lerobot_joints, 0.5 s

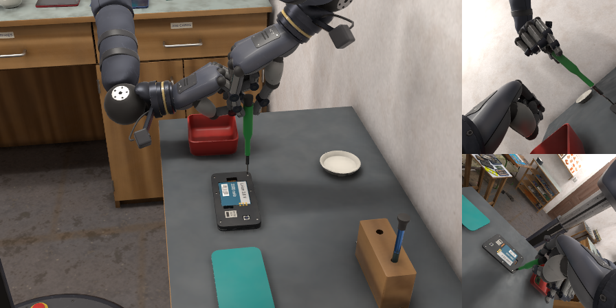R joints 73 0 -104 46 112 -102 -155, 480 -35 1019, -10 9 -99, -95 -32 6, 0, tips 14 38 124, 17 62 125, 7 45 62, -10 43 56, -22 42 51. L joints 19 19 -85 80 -77 -87 108, 475 78 961, 84 22 -49, -51 4 -86, 0, tips 21 -44 81, 17 -48 124, 6 -44 74, -10 -40 66, -23 -38 60. Torso joints 921. Base. Camera 509 -868 1489, -6 83 -56, 100 7 -1
{"right_j1.pos": 73.3, "right_j2.pos": 0.2, "right_j3.pos": -103.9, "right_j4.pos": 45.6, "right_j5.pos": 111.6, "right_j6.pos": -102.0, "right_j7.pos": -154.6, "right_grip.pos": 0, "right_thumb_x.pos": 13.9, "right_thumb_y.pos": 38.0, "right_thumb_z.pos": 124.1, "right_index_x.pos": 16.6, "right_index_y.pos": 62.2, "right_index_z.pos": 125.1, "right_middle_x.pos": 7.0, "right_middle_y.pos": 44.7, "right_middle_z.pos": 62.5, "right_ring_x.pos": -10.3, "right_ring_y.pos": 43.0, "right_ring_z.pos": 55.7, "right_little_x.pos": -22.1, "right_little_y.pos": 42.2, "right_little_z.pos": 51.0, "left_j1.pos": 18.6, "left_j2.pos": 19.0, "left_j3.pos": -84.6, "left_j4.pos": 79.8, "left_j5.pos": -76.7, "left_j6.pos": -86.6, "left_j7.pos": 107.6, "left_grip.pos": 0, "left_thumb_x.pos": 21.1, "left_thumb_y.pos": -44.0, "left_thumb_z.pos": 80.6, "left_index_x.pos": 17.2, "left_index_y.pos": -47.9, "left_index_z.pos": 124.4, "left_middle_x.pos": 6.1, "left_middle_y.pos": -43.7, "left_middle_z.pos": 74.1, "left_ring_x.pos": -10.2, "left_ring_y.pos": -40.4, "left_ring_z.pos": 66.4, "left_little_x.pos": -22.6, "left_little_y.pos": -38.3, "left_little_z.pos": 60.1, "t1.pos": 921.2, "forward.pos": 0.0, "left.pos": 0.0, "turn_left.pos": 0.0}

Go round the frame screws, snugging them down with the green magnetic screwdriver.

{"right_j1.pos": 73.3, "right_j2.pos": 0.0, "right_j3.pos": -103.9, "right_j4.pos": 45.1, "right_j5.pos": 111.4, "right_j6.pos": -102.1, "right_j7.pos": -155.0, "right_grip.pos": 0, "right_thumb_x.pos": 17.9, "right_thumb_y.pos": 60.0, "right_thumb_z.pos": 115.1, "right_index_x.pos": 19.4, "right_index_y.pos": 41.7, "right_index_z.pos": 117.1, "right_middle_x.pos": 6.9, "right_middle_y.pos": 44.8, "right_middle_z.pos": 62.5, "right_ring_x.pos": -10.6, "right_ring_y.pos": 42.4, "right_ring_z.pos": 56.2, "right_little_x.pos": -21.7, "right_little_y.pos": 42.3, "right_little_z.pos": 51.1, "left_j1.pos": 18.6, "left_j2.pos": 19.1, "left_j3.pos": -84.6, "left_j4.pos": 79.9, "left_j5.pos": -76.7, "left_j6.pos": -86.7, "left_j7.pos": 107.6, "left_grip.pos": 0, "left_thumb_x.pos": 21.1, "left_thumb_y.pos": -43.9, "left_thumb_z.pos": 80.6, "left_index_x.pos": 16.8, "left_index_y.pos": -47.8, "left_index_z.pos": 125.0, "left_middle_x.pos": 5.9, "left_middle_y.pos": -43.9, "left_middle_z.pos": 74.8, "left_ring_x.pos": -9.9, "left_ring_y.pos": -40.3, "left_ring_z.pos": 66.1, "left_little_x.pos": -22.6, "left_little_y.pos": -38.4, "left_little_z.pos": 60.0, "t1.pos": 921.2, "forward.pos": 0.2, "left.pos": -0.1, "turn_left.pos": 0.0}
